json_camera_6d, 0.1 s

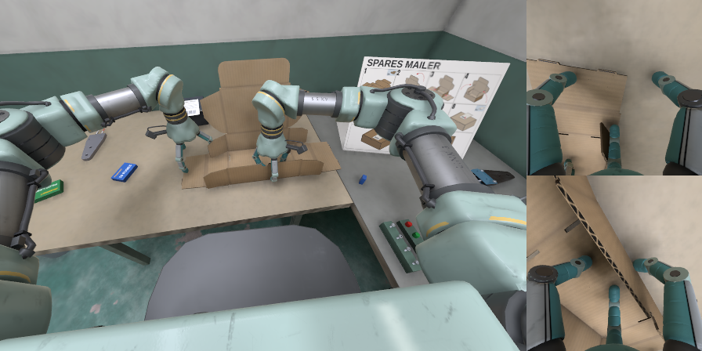R 29 -21 610, 3 65 76, -79 49 -38, 56, tips 0 -44 145, 31 21 145, -24 14 143. L -246 -73 641, 1 61 79, -75 -52 40, 118, tips 0 67 147, 58 -34 147, -58 -33 146. Base. Head -6 52. Camera 483, 0 -62 -79
{"right": {"position": [0.029, -0.021, 0.610], "rotation": [0.615, 0.589, -0.524, -0.788, 0.486, -0.377], "gripper": 0.056, "thumb": [0.000, -0.044, 0.145], "index": [0.031, 0.021, 0.145], "middle": [-0.024, 0.014, 0.143]}, "left": {"position": [-0.246, -0.073, 0.641], "rotation": [-0.657, 0.600, -0.456, -0.754, -0.518, 0.404], "gripper": 0.118, "thumb": [0.000, 0.067, 0.147], "index": [0.058, -0.034, 0.147], "middle": [-0.058, -0.033, 0.146]}, "base": [0.000, 0.000, 0.000], "head": [-0.106, 0.906]}

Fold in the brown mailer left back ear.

{"right": {"position": [0.028, -0.016, 0.620], "rotation": [0.622, 0.578, -0.528, -0.783, 0.469, -0.409], "gripper": 0.075, "thumb": [0.000, -0.046, 0.146], "index": [0.040, 0.023, 0.147], "middle": [-0.041, 0.024, 0.147]}, "left": {"position": [-0.220, -0.054, 0.628], "rotation": [-0.660, 0.595, -0.458, -0.751, -0.519, 0.408], "gripper": 0.118, "thumb": [0.000, 0.067, 0.147], "index": [0.058, -0.033, 0.146], "middle": [-0.058, -0.034, 0.146]}, "base": [0.000, 0.000, 0.000], "head": [-0.106, 0.906]}
